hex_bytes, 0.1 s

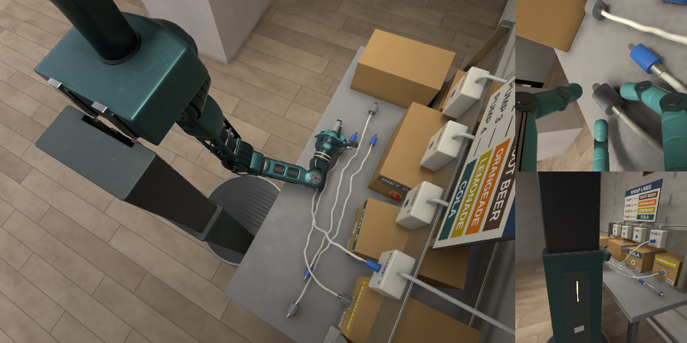R 185 987 501, 38 54 75, -25 84 -48, 50, tips 0 -33 152, 29 17 152, -29 17 152. Base. Camera 1028, -11 94 33, 99 11 0

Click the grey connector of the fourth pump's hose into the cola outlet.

800819835800800800B6880080D8007F37FA80080D7FA800800800800
